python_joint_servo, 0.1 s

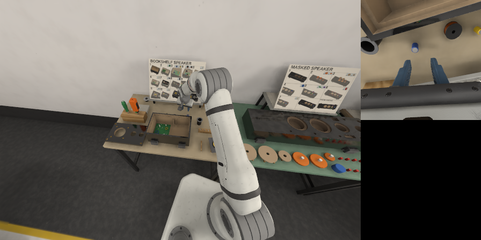R joints -36 50 85 -14 33 44, 620 367 125, 25 2 -97, -4 100 1, 37. Torso joints 541. Base. Head 20 51. Camera -5 177 806, 58 22 -78, 35 -94 0
arm.servo_j([-0.624, 0.880, 1.478, -0.242, 0.577, 0.776])
arm.gripper.move(0.037)
torso.move(0.541)
base.move(0.000, 0.000, 0.000)
head.move(0.358, 0.898)

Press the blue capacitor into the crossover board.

arm.servo_j([-0.590, 0.942, 1.506, -0.335, 0.400, 0.701])
